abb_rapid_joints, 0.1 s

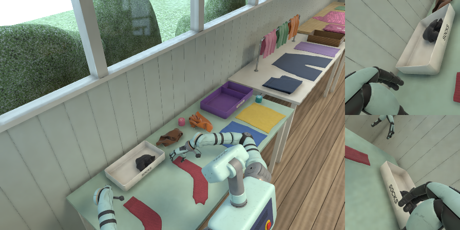R joints 65 69 -39 115 87 -64 38, 561 -157 136, 17 15 -97, 75 62 22, 45, tips 13 11 105, 18 69 105, 3 69 105. L joints 74 67 -44 83 103 -67 15, 665 265 136, 11 -6 -99, -84 53 -13, 79, tips 13 7 104, 18 -85 105, 4 -86 105. Torso joints 157. Base. Camera -165 632 1267, 55 -59 -59, -75 -66 -5
T_ROB_R: MoveAbsJ [65.1,69.1,-39.1,114.9,87.5,-63.8,38.0], vmax, fine, tool0;
T_ROB_R: g_MoveTo 45.3;
T_ROB_R: Set_thumb [12.8,10.9,104.6];
T_ROB_R: Set_index [17.6,68.6,105.4];
T_ROB_R: Set_middle [3.4,68.9,105.3];
T_ROB_L: MoveAbsJ [73.9,66.6,-43.7,82.8,102.7,-67.1,15.3], vmax, fine, tool0;
T_ROB_L: g_MoveTo 79.3;
T_ROB_L: Set_thumb [12.5,6.7,104.1];
T_ROB_L: Set_index [18.1,-84.7,105.2];
T_ROB_L: Set_middle [3.5,-85.6,105.1];
Set_torso [156.9];
Set_base [0.0,0.0,0.0];

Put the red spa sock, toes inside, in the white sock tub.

T_ROB_R: MoveAbsJ [71.6,61.7,-44.3,114.4,79.9,-71.9,53.3], vmax, fine, tool0;
T_ROB_R: g_MoveTo 43.3;
T_ROB_R: Set_thumb [12.8,9.9,104.6];
T_ROB_R: Set_index [17.7,67.6,105.4];
T_ROB_R: Set_middle [3.4,67.6,105.3];
T_ROB_L: MoveAbsJ [69.2,71.9,-41.0,89.2,108.7,-67.4,10.6], vmax, fine, tool0;
T_ROB_L: g_MoveTo 72.8;
T_ROB_L: Set_thumb [12.6,0.7,105.1];
T_ROB_L: Set_index [17.1,-79.8,106.2];
T_ROB_L: Set_middle [3.5,-83.6,105.1];
Set_base [0.0,-0.1,0.0];
